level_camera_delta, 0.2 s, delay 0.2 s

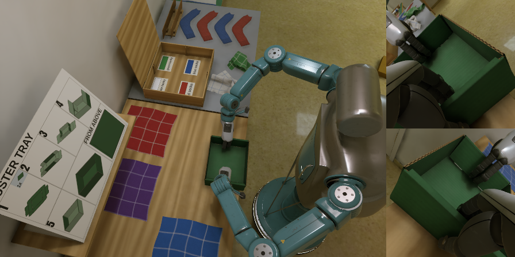R 161 1235 677, 1 100 8, -15 8 -99, 4, tips 16 44 123, 21 63 124, 4 63 124. L 137 1232 465, 0 100 -4, -16 -4 -99, 31, tips 15 -23 125, 21 -68 125, 4 -70 125. Base. Camera 1256, 0 85 52, 100 0 0

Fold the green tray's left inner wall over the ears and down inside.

R500505501500500500496t501520491i499486495m500495499 L499503498499500500475t503473491i499518494m500509497 B500500500
